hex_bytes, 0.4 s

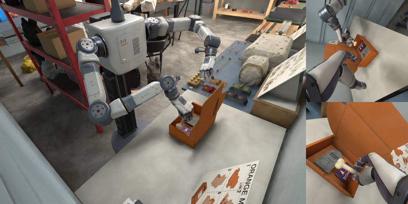R 130 648 625, -1 100 1, 85 1 -52, 11, tips 15 34 124, 23 59 125, 6 60 125, -10 42 56, -22 42 51. L 300 582 857, 31 91 -29, 69 0 73, 81, tips 15 1 125, 24 -94 126, 6 -95 125, -10 -40 66, -21 -39 59. Base. Camera 1555, -3 65 76, 100 5 0

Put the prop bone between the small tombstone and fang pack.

AC09789DE8028039CEFFF80080080080080080080080080080080080080080080080080080080080080028F800800800800800800800800800800800800800800800800800800
